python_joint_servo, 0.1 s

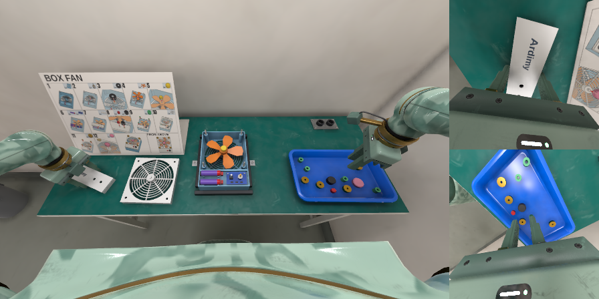R joints 67 85 -71 124 109 -97 5, 366 -390 141, 0 0 -100, 91 -42 0, 23. L joints 30 77 -47 97 96 -79 -73, 387 486 15, 0 -1 -100, 92 -39 1, 56. Torso joints 293. Base. Camera 153 -2 564, 53 -1 -85, -2 -100 0
right.servo_j([1.165, 1.478, -1.237, 2.171, 1.908, -1.690, 0.080])
right.gripper.move(0.023)
left.servo_j([0.527, 1.342, -0.822, 1.688, 1.684, -1.374, -1.281])
left.gripper.move(0.056)
torso.move(0.293)
base.move(0.000, 0.000, 0.000)

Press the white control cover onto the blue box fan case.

right.servo_j([1.165, 1.479, -1.238, 2.171, 1.908, -1.688, 0.078])
left.servo_j([0.540, 1.367, -0.818, 1.743, 1.702, -1.403, -1.225])
left.gripper.move(0.046)
